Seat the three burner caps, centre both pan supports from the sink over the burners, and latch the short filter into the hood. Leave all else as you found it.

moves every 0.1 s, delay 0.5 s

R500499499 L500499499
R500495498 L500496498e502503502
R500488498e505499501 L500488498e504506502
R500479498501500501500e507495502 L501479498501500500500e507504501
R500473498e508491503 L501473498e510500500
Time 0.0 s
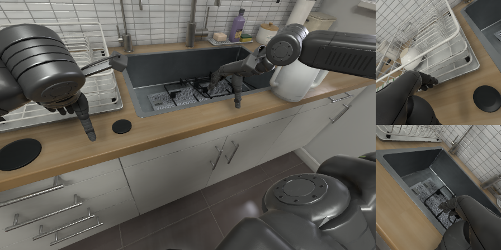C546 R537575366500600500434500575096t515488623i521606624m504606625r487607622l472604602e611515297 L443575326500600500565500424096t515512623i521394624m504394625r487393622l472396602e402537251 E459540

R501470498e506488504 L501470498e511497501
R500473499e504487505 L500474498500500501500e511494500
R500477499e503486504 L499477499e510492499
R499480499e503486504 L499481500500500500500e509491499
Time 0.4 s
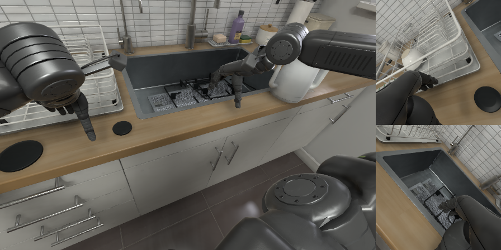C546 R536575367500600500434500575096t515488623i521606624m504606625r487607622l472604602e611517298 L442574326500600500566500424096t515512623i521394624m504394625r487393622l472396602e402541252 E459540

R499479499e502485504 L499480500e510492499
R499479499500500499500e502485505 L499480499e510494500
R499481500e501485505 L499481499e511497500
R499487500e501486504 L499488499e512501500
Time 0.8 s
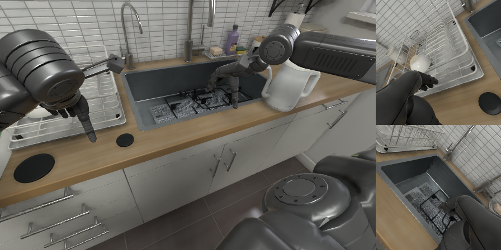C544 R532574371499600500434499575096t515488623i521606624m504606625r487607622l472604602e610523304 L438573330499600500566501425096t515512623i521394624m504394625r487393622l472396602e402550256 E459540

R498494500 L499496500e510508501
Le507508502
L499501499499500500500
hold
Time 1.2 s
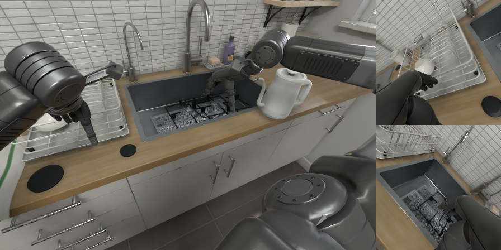C542 R529576374500600500434500575096t515488623i521606624m504606625r487607622l472604602e608527309 L435575334500600500566501425096t515512623i521394624m504394625r487393622l472396602e403557259 E459540

hold
E503500
E518500
E545499
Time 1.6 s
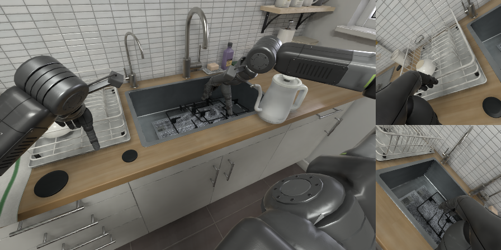C542 R527579376500600500434500575096t515488623i521606624m504606625r487607622l472604602e607528312 L433578335500600500566500425096t515512623i521394624m504394625r487393622l472396602e405564260 E459540

E580498
E612497
E637496
E650496
E651496
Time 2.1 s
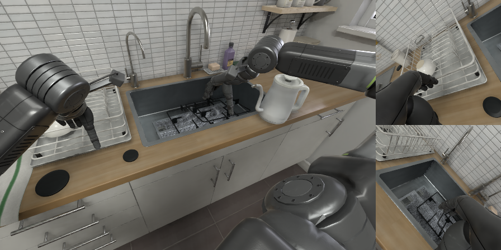C542 R529579376500600500435500576096t515488623i521606624m504606625r487607622l472604602e608528310 L435578336500600500565500424096t515512623i521394624m504394625r487393622l472396602e406564262 E460540

L499499499500500499500 E639496
E615497
E582498
hold
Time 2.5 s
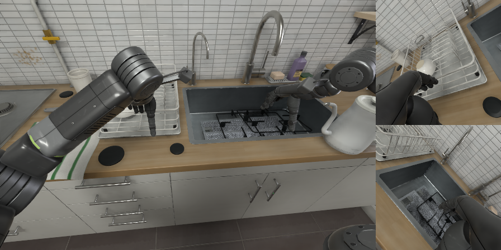C542 R582579353500600500469500595096t515488623i521606624m504606625r487607622l472604602e629528262 L480578353499600500531500405096t515512623i521394624m504394625r487393622l472396602e424564295 E482539

hold
hold
hold
hold
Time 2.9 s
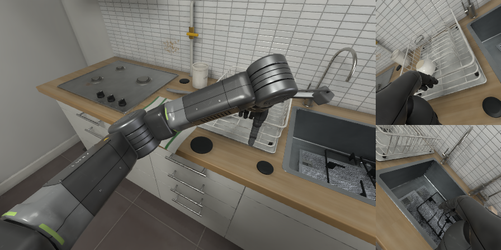C540 R636579285500600500528500596096t515488623i521606624m504606625r487607622l472604602e624528184 L551578343500600500472500404096t515512623i521394624m504394625r487393622l472396602e473564327 E517538

hold
hold
hold
Li499500500m500513500r500505501
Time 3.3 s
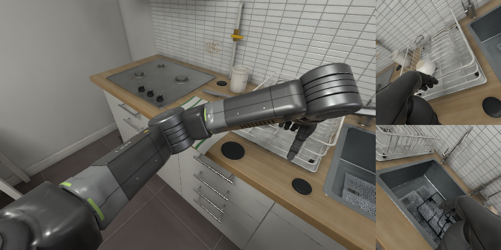C540 R643579263500600500543500590096t515488623i521606624m504606625r487607622l472604602e615528165 L568578333500600500457500410096t515512623i521394624m504394625r487393622l472396602e488564330 E526538

Li497500500m500539491r500528499l501515506
Li495500500m501557468r501560478l505546502
Li495500500m502548453r502560452l507564478
Lm502525459r504536447l506549454
Ll503521458
Ll500501478
Lm500500498l500498494
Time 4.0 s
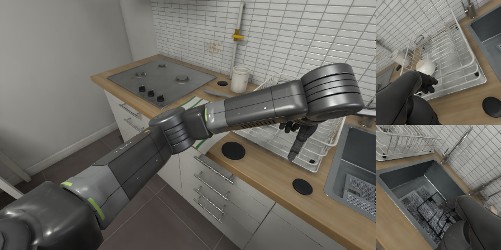C540 R643579263500600500543500590096t515488623i521606624m504606625r487607622l472604602e615528164 L569578333500600500456500410090t515512623i519394624m504420622r487410622l472404606e489564330 E526538

Lr500500499l501499496
Rm500498500 Ll501500497
Ri498500500m500481499r500489501l500498501
Ri496500500m500456485r500458494l502476507
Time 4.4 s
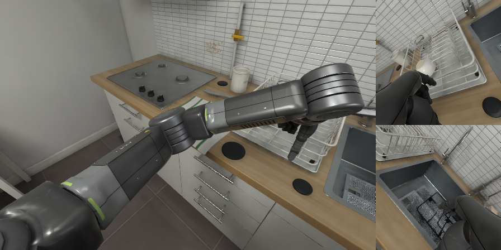C540 R643579263500600500543500590096t515488623i521606624m504606625r487607622l472604602e615528164 L569578333500600500456500410072t515512623i515395624m506457576r490460568l478462565e489564330 E526538

Ri495500500m502444462r502436467l506446496
Ri496500500m502457456r503447447l507438468
Rm502480467r502475452l504460454
Rl502487464
Rm500498493
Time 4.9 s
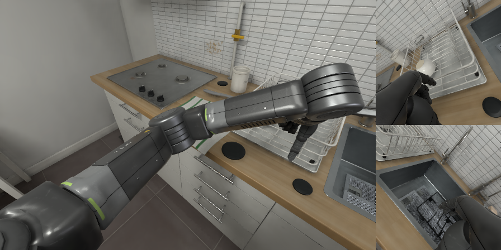C540 R643579263500600500543500590096t515488623i521606624m504602625r487605622l472604602e615528164 L569578333500600500456500410072t515512623i515395624m506456575r490460566l479461560e489564330 E526538

Rm500500495r500500498
Rl501500498 L498499501t500498501i500508502
L493498503501500500500t500493502i500513502e493495505
Rl500500498 L485498505502501499500t500488501i500516497e484490510
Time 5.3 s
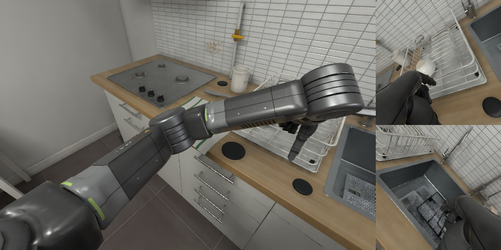C540 R643579263500600500543500590073t515488623i516605624m506546586r490540582l478542588e615528164 L569578333500600500456500410072t515512623i515395624m506456575r490460566l479461560e489564330 E526538

Rl500500498 L476497509502502499500t500487501i500512494e472486515
L469495512503502498500t500490500i500507493e463483517
R498499500l500500498 L461495516503502498500i500504494e455485517
L455495518504503497500t500499497e448492515
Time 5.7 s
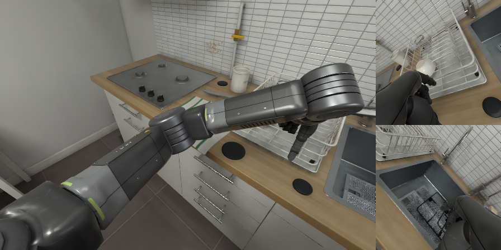C540 R643579263500600500543500590072t515488623i515605624m506543574r490540567l479539563e615528164 L569578333500600500456500410071t515512623i515396624m506456575r490460566l479461560e488564330 E526538

L451494519504503497500t500496495
L450494519505503497500t500496493
L449494520505503498500t500496492
L449494520505504498500t500497496i500501499
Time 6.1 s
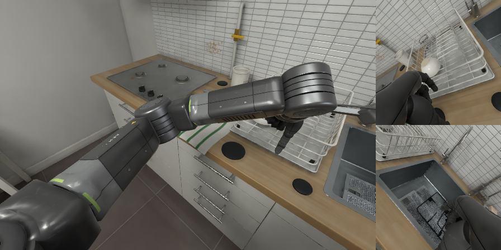C540 R643579263500600500543500590072t515488623i515605624m506543574r490540567l479539561e614528164 L560578337501600503455504411047t515497626i515414620m506456575r490460566l479461560e477559336 E526538

L450495520504504498500t500494502i500507499m500500498r500500498l500500499
L451495519504503497500t500500499i500499500m500500499r500500499l501500500
L457496517504502497500t500500497i500498500l500500501
L463496515504502498500t500502496m500500501r500500501l500500501
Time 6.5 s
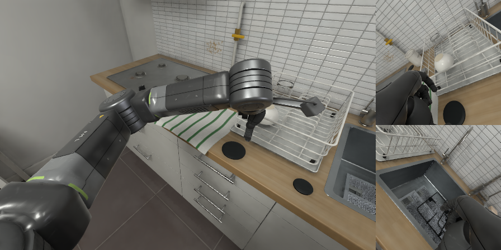C540 R643579262500600500543500590072t515488623i515605624m506543574r490540567l478539559e615528164 L541575344506599510451511413042t515493621i515416616m506456575r490460566l479461560e455558340 E526538

L472497511503502499500
L479497509
L488498505
L495499503500500500500
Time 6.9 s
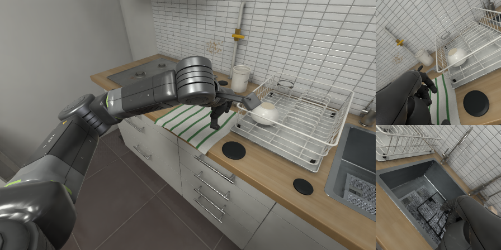C540 R643579262500600500543500590072t515488623i515605624m506543574r490540567l478539559e615528164 L521573352510598516448519417035t515488618i515420616m506456573r490460565l479461559e431560338 E526538

hold
hold
hold
B501503498
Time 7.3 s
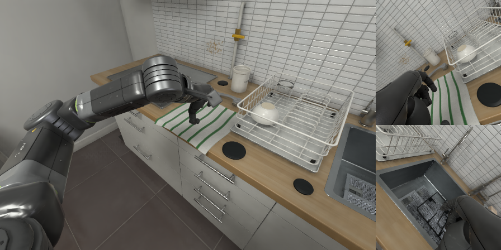C540 R643579262500600501543499590072t515488623i515605624m506543574r490540567l478539559e615528164 L509572357513597520446524419039t515490615i515416616m506456574r490460566l479461560e416561333 E526538

B502509494
B503516489
B504524485
B506531480
B507537476
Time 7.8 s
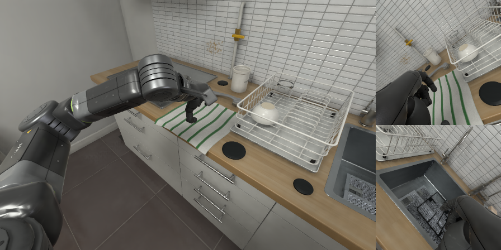C540 R643579262500600500543500590072t515488623i515605624m506543574r490540567l478539559e615528164 L508572358513597520446524419039t515490615i515416616m506456574r490460566l479461560e415561332 E526538

B509543472
B510549468
B512555464
B513559461
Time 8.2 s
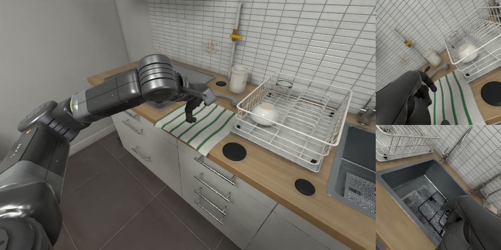C540 R643579263500600501543500590072t515488623i515605624m506543574r490540567l478539559e614528165 L508572358513597520446524419039t515490615i515416616m506456574r490460566l479461560e413561332 E526538

B514563460
B514566457
B515570454
B516572453
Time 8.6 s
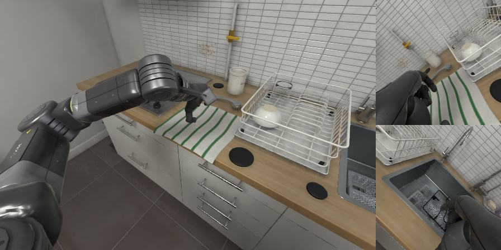C540 R643579263500600501543499590072t515488623i515605624m506543574r490540567l478539559e614528165 L508572358513597520446524419039t515490615i515416616m506456574r490460566l479461560e414561332 E526538

B517573452
B517575451
B516574451
B516573453
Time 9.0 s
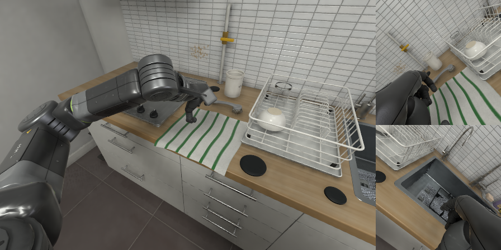C540 R643579262500600501543499590072t515488623i515605624m506543574r490540567l478539559e615528164 L508572358513597520446524419039t515490615i515416616m506456574r490460566l479461560e415561332 E526538

B516573453
B516569455
B515566456
B514563458
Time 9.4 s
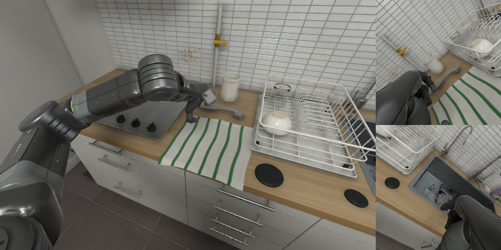C540 R643579262500600501543499590072t515488623i515605624m506543574r490540567l478539559e615528164 L508572358513597520446524419039t515490615i515416616m506456574r490460566l479461560e415561332 E526538

B513560461
B512556464
B510550468
B509544471
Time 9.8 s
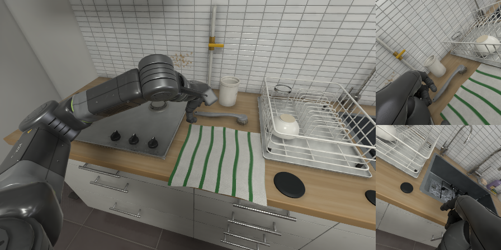C540 R643579262500600501543499590072t515488623i515605624m506543574r490540567l478539559e616528164 L508572358513597520446524419039t515490615i515416616m506456574r490460566l479461560e416561332 E526538

B508539474
B506531479
B505524484
B503518489
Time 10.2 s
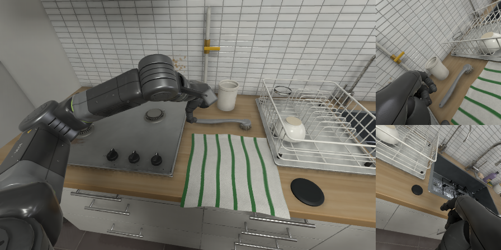C540 R643579262500600500543499590072t515488623i515605624m506543574r490540567l478539559e615528164 L508572358513597520446524419039t515490615i515416616m506456574r490460566l479461560e416561332 E526538

B502511493
hold
hold
hold
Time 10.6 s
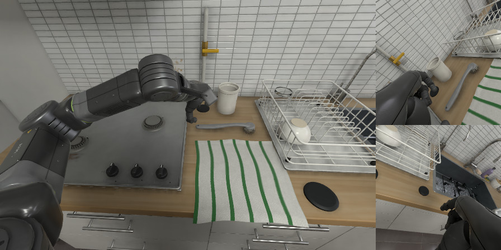C540 R643578262500600500543500590072t515488623i515605624m506543574r490540567l478539559e616528163 L508572358513597520446524419039t515490615i515416616m506456574r490460566l479461560e416561331 E526538

hold
hold
hold
E496501
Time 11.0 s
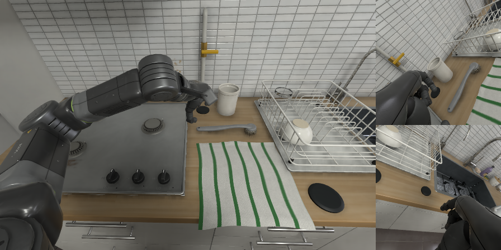C540 R643578262500600500543500590072t515488623i515605624m506543574r490540567l478539559e616528163 L508572358513597520446524419039t515490615i515416616m506456574r490460566l479461560e416561332 E526538

E476506
E446514
E418522
E407525
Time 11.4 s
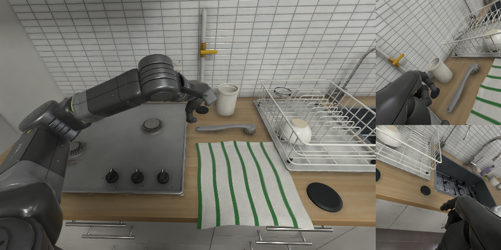C540 R643579262500600500543500590072t515488623i515605624m506543574r490540567l478539559e615528164 L508572358513597520446524419039t515490615i515416616m506456574r490460566l479461560e415561332 E526538

E419522
hold
hold
hold
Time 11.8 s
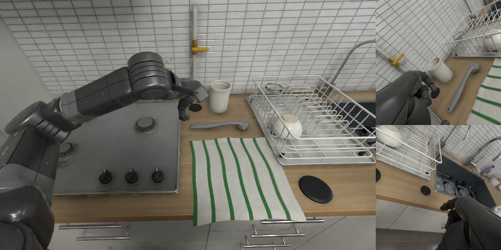C541 R641578274500600500536500593072t515488623i515605624m506543574r490540567l478539559e620528173 L499571359511597521452524415039t515490615i515416616m506456574r490460566l479461560e408560325 E522539

hold
hold
hold
hold
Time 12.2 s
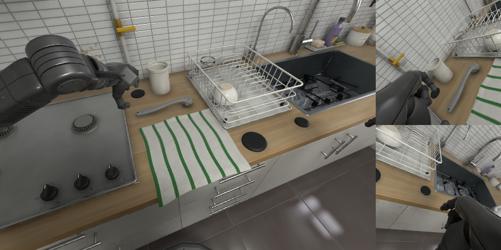C547 R618577320500600500503500600072t515488623i515605624m506543574r490540567l478539559e633526218 L456570352503597524484524404039t515490615i515416616m506456574r490460566l479461560e382559290 E502545

R493501503500500502500t500504501i500491502 L497501503500498499500
R485503506500501504500t500509502i500490502 L495502507500495498500
R476505510500501507500t500511501 L493504512500491496500
R469506514500502509500t500506500i500495500 L492505516500489495500
R462508518501502511500t500504500i500496500 L489507519500487495500
R456510520501502513500t500504500 L488507522500485494500
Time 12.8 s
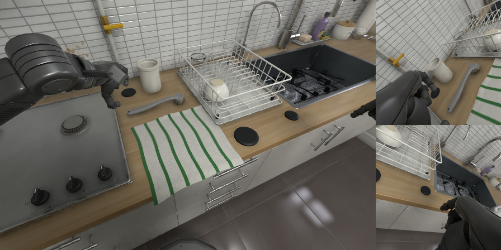C547 R616577323500600500500500600072t515488623i515605624m506543574r490540567l478539559e633526223 L453570351503597524486524404039t515490615i515416616m506456574r490460566l479461560e380559287 E500545

R453511520501502514500t500507501i500496501r500500499 L487508523501483493500
R451512521501503515500t500520500i500482500m500500498r500500497l501501498 L487508524501482493500
R451511521501503515500t500502500i500499500m501500500r500500499l501500500 L486508524500482493500
R452511521501503515500t500513499i500487499m500500499r500501499l501500499 L487508523500482493500
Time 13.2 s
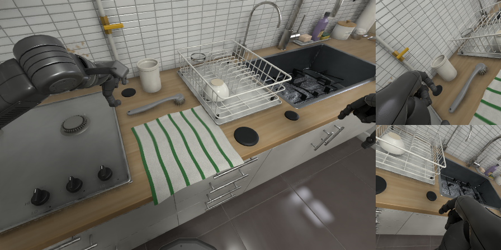C547 R607579327491600501502500600056t515498625i515595626m506543574r490540567l478539559e635531228 L450571355505597524498524403039t515490615i515416616m506456574r490460566l479461560e381560288 E500545

R453512520501503514500t500490499i500510499m500500501r500500501l500500501 L486508523501482493500
R457514518500502513500r500500501l500500501 L487508523501483493500
R469518512501501510500m500500501 L487508523501483493500e511502510
R483524506501501505500 L487508523500482493500
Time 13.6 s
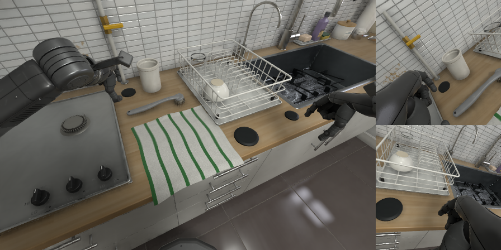C547 R590583334474597502505499600049t515503625i516591626m506543574r490540566l478539559e637548241 L446574363508596526519524405039t515490615i515416616m506456574r490460566l479461560e384563290 E500545

R494524501 L487507522500482493500
R498519499 L488507522501483493500
R500511499 L487507522501482493500
L487507523501482493500
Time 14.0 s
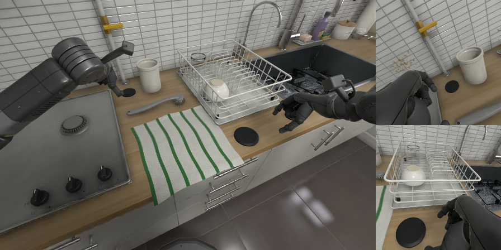C547 R570588343455589504509500600039t515510625i515584626m506543573r490540565l479539559e633567255 L441578373511595528545520413039t515490615i515416616m506456574r490460566l479461560e388566294 E500545

R500499499500500500500 L487507523500482493500
L487508522500483493500
L488508521501483494500
R499498499 L489510520501484494500
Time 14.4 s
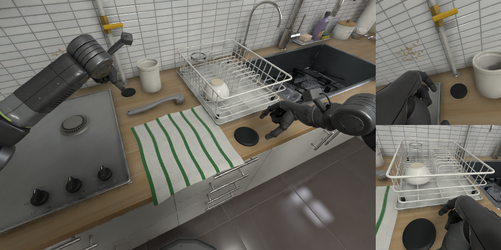C547 R563598346449586505510500600050t515502624i515591625m506543574r490540566l479539560e631572256 L435582385514594531570514430039t515490615i515416616m506456574r490460566l479461560e394567298 E500545

L492516513501489496500
L495522507501494498500
L497523501e500507498
L498519500
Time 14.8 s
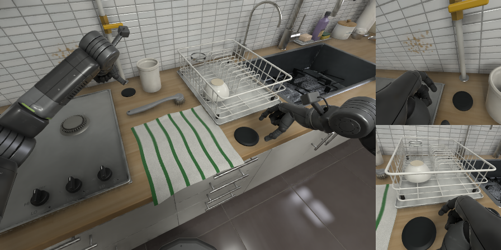C547 R563599346449586505510500600050t515502624i515591625m506543574r490540566l479539560e631573255 L430585395515593535586505449039t515490615i515416616m506456574r490460566l479461560e401568303 E500545

L499510499500500500500
hold
hold
hold
